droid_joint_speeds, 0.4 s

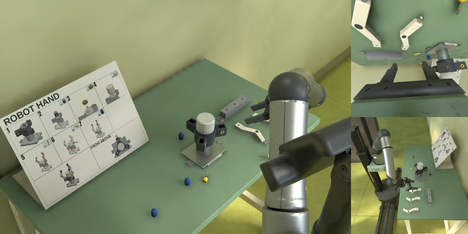R joints 46 42 -26 93 75 76 53, 449 -436 89, 74 31 -60, -37 93 3, 68. Torso joints 418. Base. Camera -166 577 1073, 53 -54 -65, -72 -70 0

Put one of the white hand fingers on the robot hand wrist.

[0.08, 0.16, 0.06, -0.01, 0.09, -0.01, -0.18, 0.39, 0.000, 0.000, 0.000, 0.000]
